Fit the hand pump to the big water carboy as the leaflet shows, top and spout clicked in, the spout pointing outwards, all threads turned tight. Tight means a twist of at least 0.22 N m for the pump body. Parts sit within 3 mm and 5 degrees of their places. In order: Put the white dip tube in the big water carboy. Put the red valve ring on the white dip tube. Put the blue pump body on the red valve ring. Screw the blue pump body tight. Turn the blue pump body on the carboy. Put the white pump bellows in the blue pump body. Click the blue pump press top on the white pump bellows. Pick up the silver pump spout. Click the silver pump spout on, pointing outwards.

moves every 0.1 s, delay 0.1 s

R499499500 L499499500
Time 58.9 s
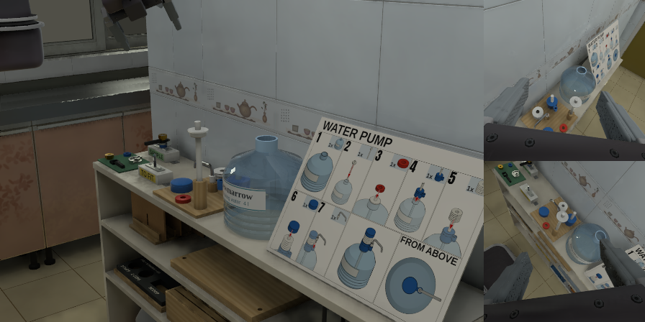C518 R457536552522573565593465509094e417431524 L449527625584549475468507405094e368440624

B501497500
B503489500
B505477500
B507465501
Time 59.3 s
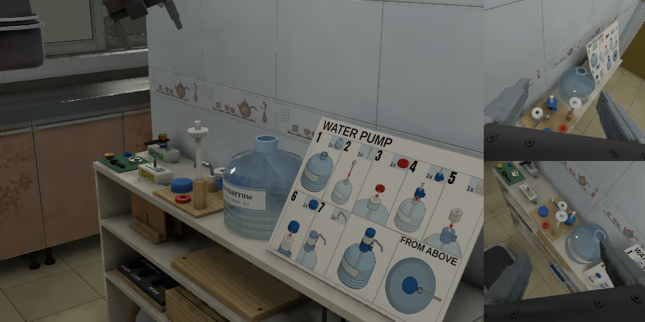C518 R458536551522573565593464509094e419431523 L450526624584549475468507405094e370439623

B510455501
B512447501
B513441500
B514437501
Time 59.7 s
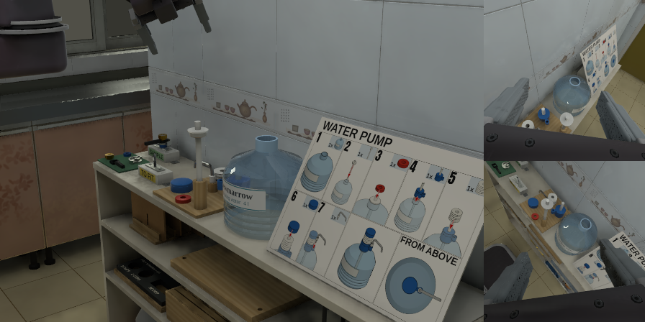C518 R477536535522573565593465509094e437431507 L469527608584549476468507405094e388439606

B514435501
B514436501
B513439501
B512444501
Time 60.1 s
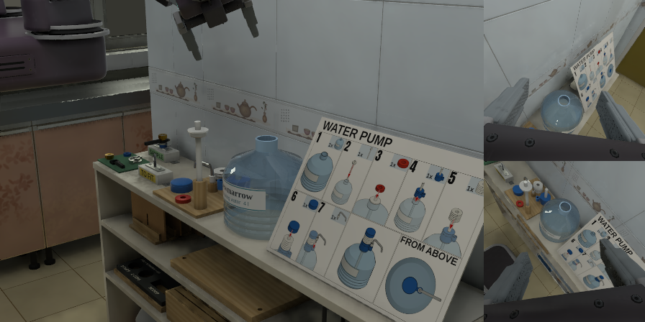C518 R496536519521573565593465509094e453431493 L487527592584549476469507405094e404439593

B511451501
B509460500
B507470500
B504481500
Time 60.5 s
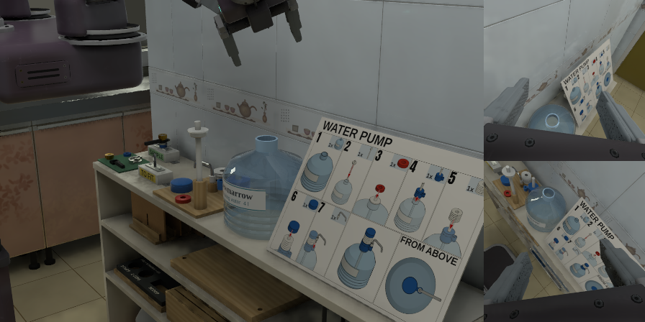C518 R512537506521573565593465509094e470431480 L503527579584550476469507405094e420439579

hold
hold
hold
hold
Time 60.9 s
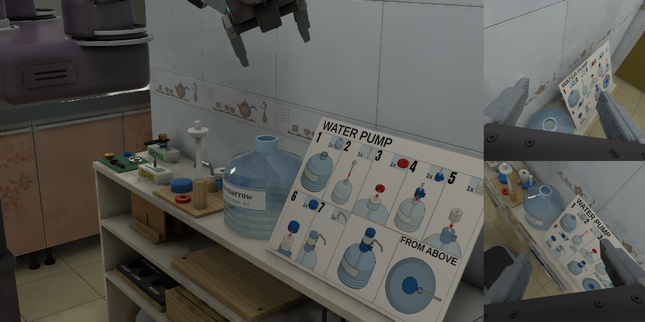C518 R513536504521573565593465509094e473431477 L504527577584549476469507405094e424439575

hold
hold
hold
hold
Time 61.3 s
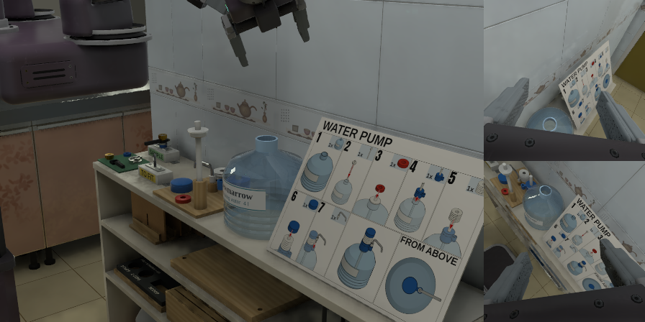C518 R513536504521573565593465509094e473431476 L505527577584549476469507405094e424439575

hold
hold
L497501501500500500497
L492510505499499502500
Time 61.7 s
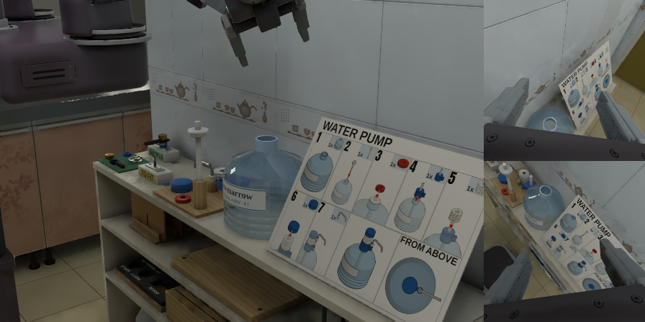C518 R513536504521573565593465509094e473431476 L504527577584549476469507405091e424440575

L484520510499497504500
L476531515499495506500
L471538518499493509500
L469541520499492511500
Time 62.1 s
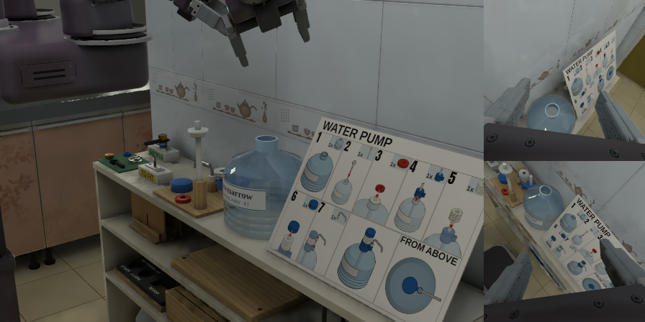C518 R513536504521573565593465509094e473431476 L497537582581555479473503404091e425442578

L469543521500491512480
L469543520501491512500
L470544519502491512476
L470544519502491512500
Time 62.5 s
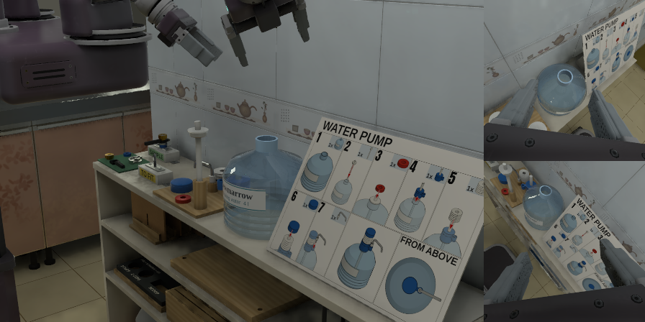C518 R513536504521573565593465509094e473431476 L484555590573567489485500401056e427449585

L471544518502491512494
L473544517501492510500
L476543515501494509500
L482536511501496506500
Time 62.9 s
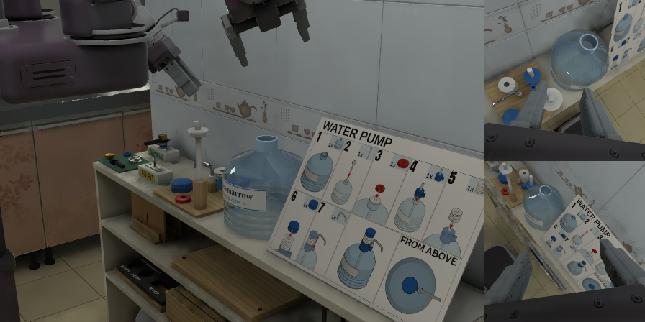C518 R513536504521573565593465509094e473431476 L473574598563578497497499400046e430459593

L490526506501497503500
L495514503
hold
L499500500500500501500
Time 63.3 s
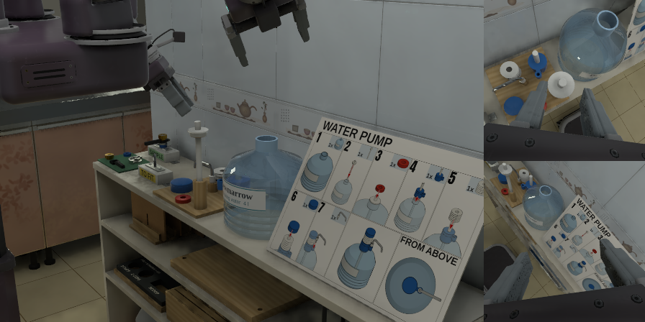C518 R513536504521573565593465509094e473431476 L469584600560580500500500400046e431469598

hold
hold
L509506501
L518512502
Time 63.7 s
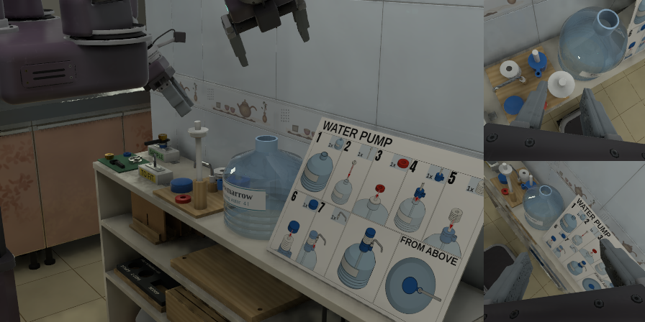C518 R513536504521573565593465509094e473431476 L471585600559581500500500400046e432470597

L519515501
L513514501
L506513500
L501511500
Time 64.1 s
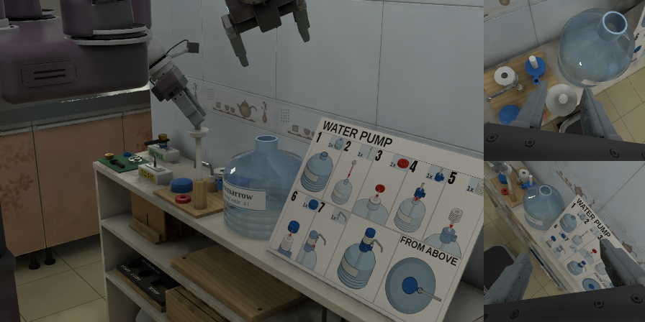C518 R513536504521573565593465509094e473431476 L477591601559581500500500400046e437476597

L499506500
hold
hold
L499499500500500500460
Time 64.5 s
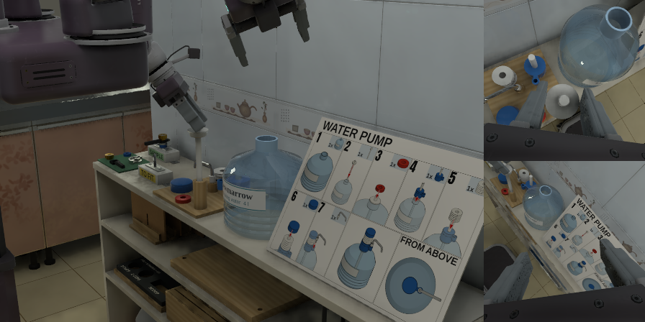C518 R513536504521573565593465509094e473431476 L477593601559581500500500400046e438478598

hold
hold
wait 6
L498499499
hold
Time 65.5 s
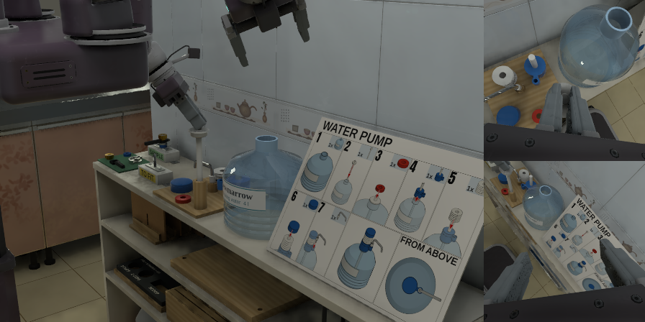C518 R513536504521573565593465509094e473431476 L477593601559581500500500400012e438478598

L499499500
hold
L499497500
L499486500
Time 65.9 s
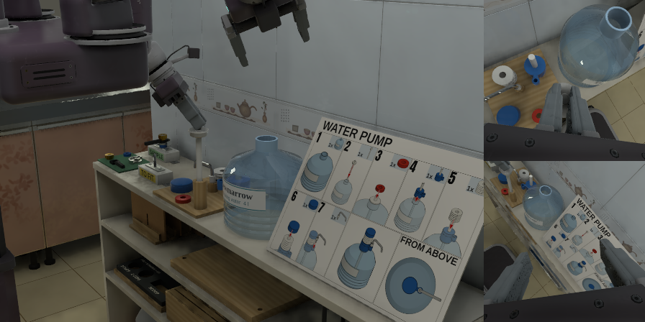C518 R513536504521573565593465509094e473431476 L477593601559581500500500400012e438478598

L499473500
L499460499
L500453499
L500453499
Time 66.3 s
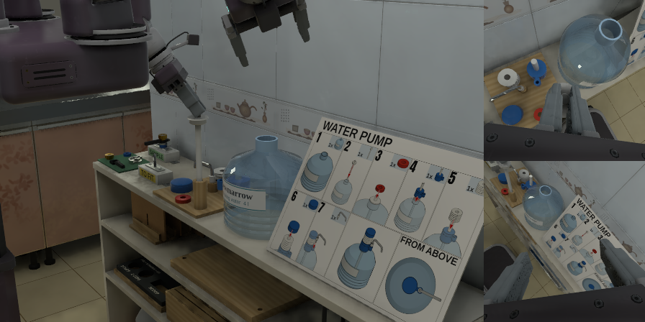C518 R513536504521573565593465509094e474431476 L477580601559581500500500400012e433463594

L501458498500501500500
L506459494500505500500
L512459490500508500500
L518458485500511499500
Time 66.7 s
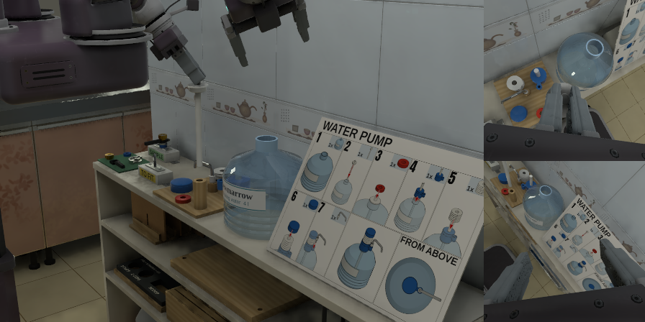C518 R513536504521573565593465509094e473431476 L478564600559581499497500400012e428451589

L522458481499514499500
L523459479499514500500
L523463480499513500500
L520470483500510500500
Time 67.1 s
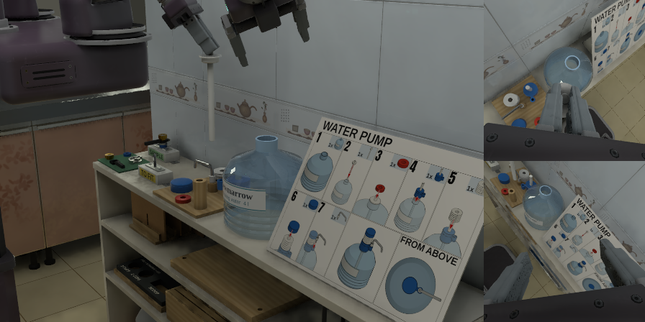C518 R513536504521573565593465509094e473431476 L487545592558581488478500402012e426437580

L515478487500506500500
L507488493499503499500
L502495498499501499500
hold
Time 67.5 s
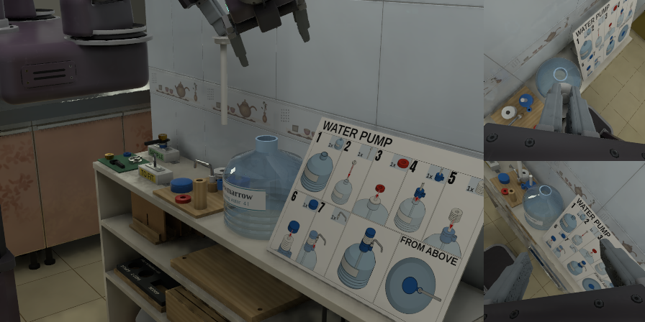C518 R513536504521573565593465509094e473431476 L493538587556581483471500404012e426434578

hold
L509500497
L519500494
L528501492
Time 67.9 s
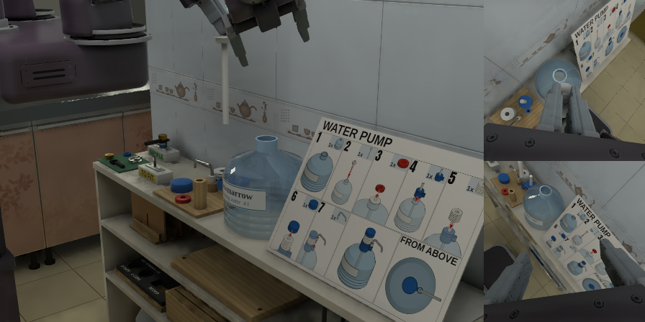C518 R513536504521573565593465509094e473431476 L494537587557581483471500404012e427434578

L533501491
L533503491
L530504492
L523505494
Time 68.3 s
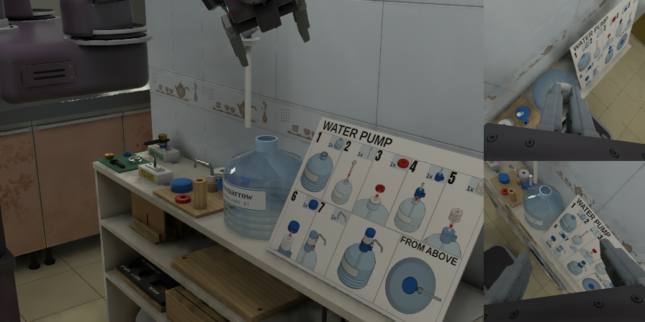C518 R513536504521573565593465509094e473431476 L507539583556581482471500404012e435438577

L515507496
L508510497
L503515499
L500522500
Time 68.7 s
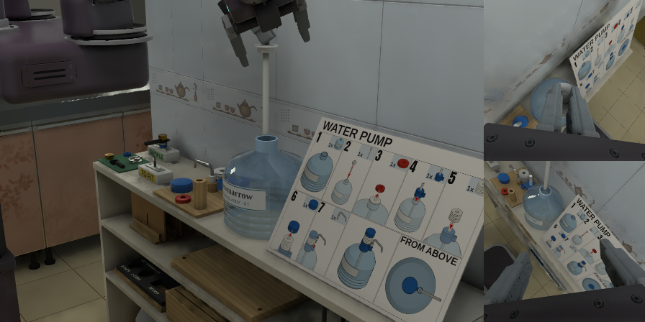C518 R513536504521573565593465509094e473431476 L515542581556581482471500404012e442442577

L499530500
L499541500
L498549500
L498553500
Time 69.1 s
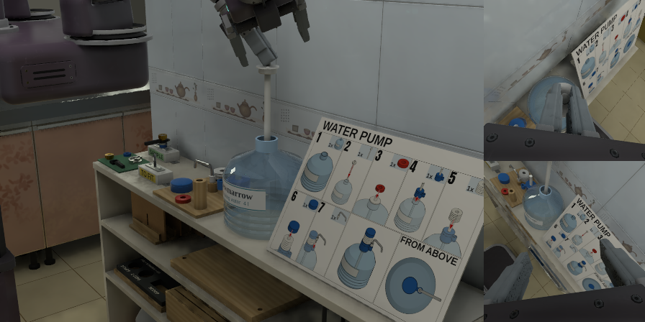C518 R513536504521573565593465509094e473431476 L516556581556581482471500404012e448451579

L498552501
L497548501e517539506
L497540500
L498530500
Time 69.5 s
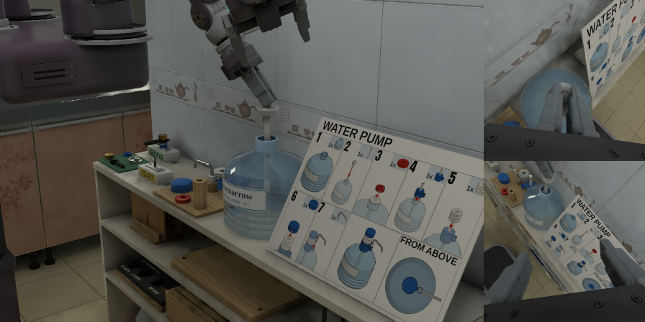C518 R513536504521573565593465509094e473431476 L516578581556581482470499404012e455469582

L498520500
L498510500
hold
hold
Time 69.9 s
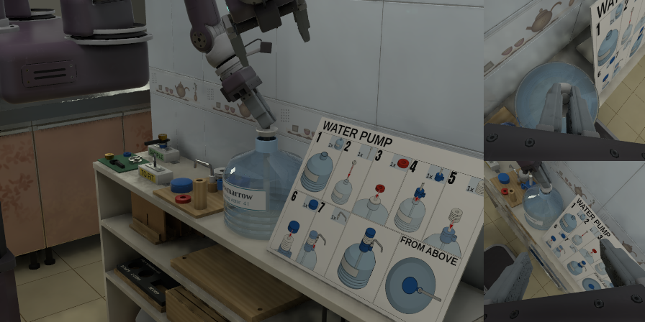C518 R513536504521573565593465509094e474431476 L516587581557580482471500404012e458477583

hold
L498500500
L498502500
L498504499
L498504499
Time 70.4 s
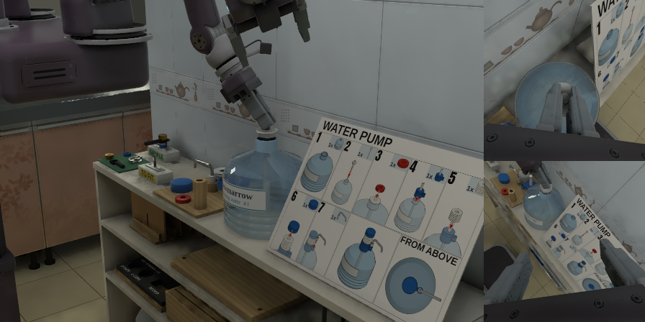C518 R513536504521573565593465509094e474431476 L516588581557581482471500404012e458478583

L499504500
L499503500
L499503500
L498504500
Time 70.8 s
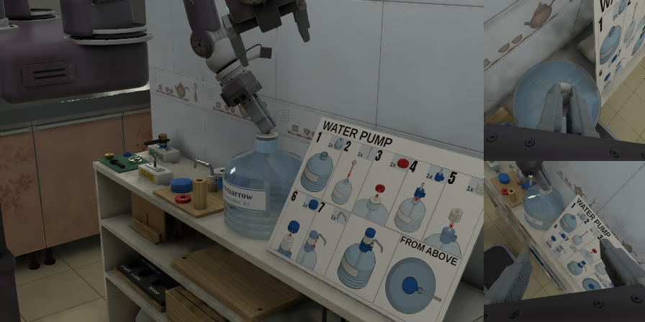C518 R513536504521573565593465509094e474431476 L516590581557581482471500404012e459480583

L498504500
L498504500
L499503500
L498499500
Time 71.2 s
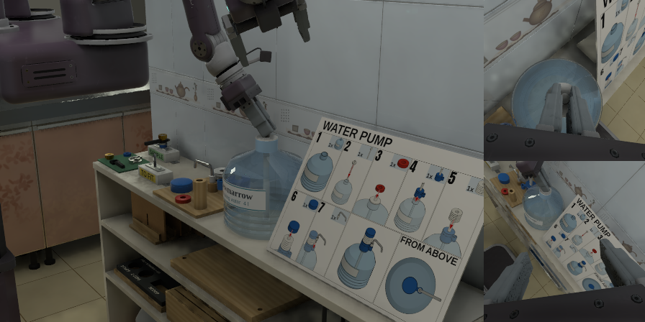C518 R513536504521573565593465509094e474431476 L516592581557580482471500404012e459481583

hold
hold
hold
L499499500
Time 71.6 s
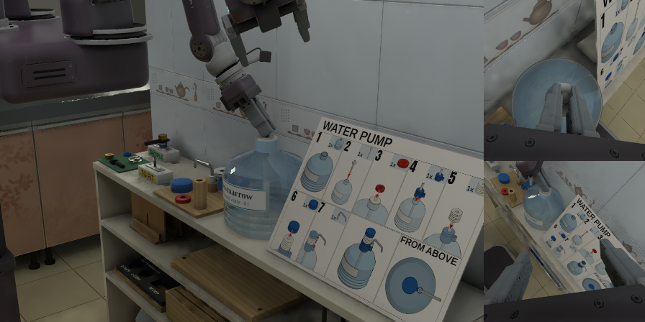C518 R513536504521573565593465509094e474431476 L516592581557580482471500404012e459481583

hold
L499499500500500500540
hold
hold
hold
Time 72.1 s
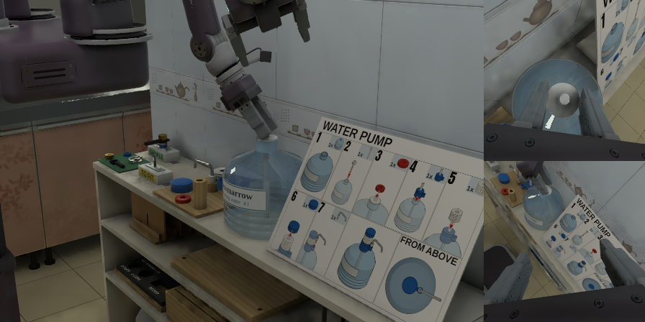C518 R513536504521573565593465509094e474431476 L516592581557581482471500404052e459481583

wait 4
L494493502
L489487504
L482490507501499500500
L477499511
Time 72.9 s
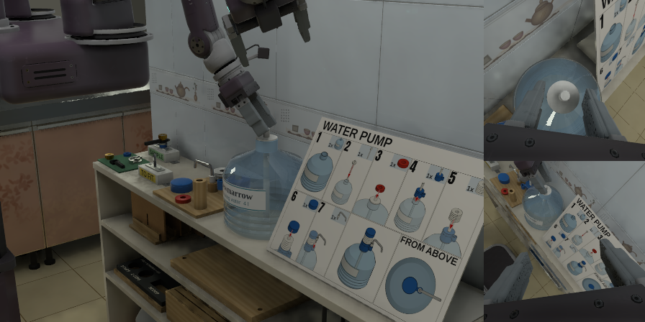C518 R513536504521573565593465509094e474431476 L514590581557581483471500404052e457479583

L471510515500498500500
L466517519500496500500
L462524520500495500500
L462528521500494500500
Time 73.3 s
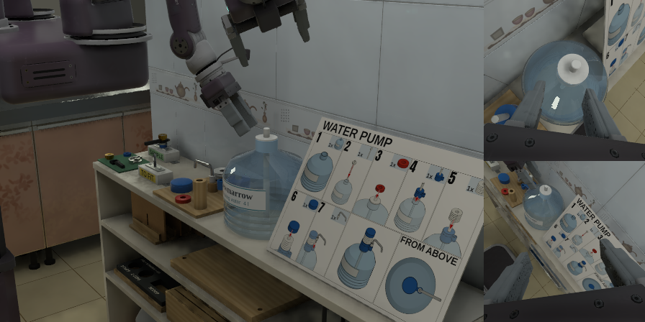C518 R513536504521573565593465509094e474431476 L501594588557581486475501403052e451482591

L463530521500494500500
L463530521500494500500
L464531520500493500500
L464533519500493501500
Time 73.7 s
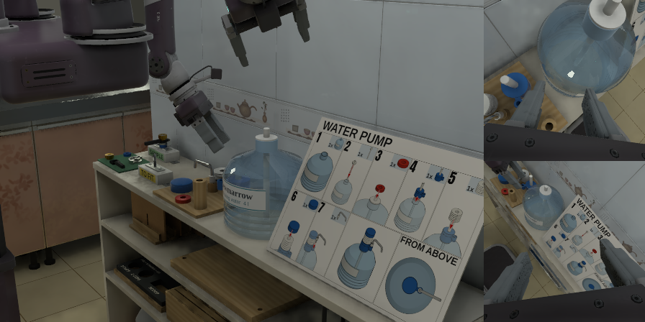C518 R513536504521573565593465509094e474431476 L487605596558580490482500402052e446490598

L465534520501494501500
L465533520501494500500
L466533519500494500500
L469531517500495500500
